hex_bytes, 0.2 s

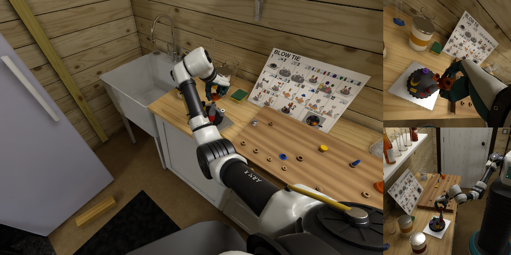R 99 458 591, -1 100 2, 82 0 57, 34, tips 16 22 124, 24 71 125, 6 71 125, -10 42 56, -22 41 51. Base. Head -21 48. Camera 1548, 0 75 67, 100 0 0

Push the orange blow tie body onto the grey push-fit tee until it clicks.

80580B871800800800CC1800800800800800800800800800800800800800800800800800800800800
